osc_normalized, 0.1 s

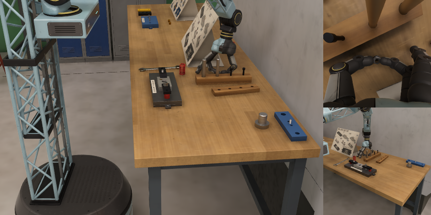R 752 142 10, -16 -16 -97, -93 37 9, 15, tips 0 -21 158, 30 97 175, 0 17 160, -30 107 170. Base. Camera 517 -1674 775, -2 88 -47, 100 2 -1

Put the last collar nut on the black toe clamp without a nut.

[-0.024, -0.005, 0.103, 0.009, -0.009, 0.077, 1.00, 0.000, -0.006, -0.002, 0.000, -0.011, 0.002, 0.000, 0.007, 0.003, 0.000, -0.021, 0.012, 0.000, 0.000, 0.000]
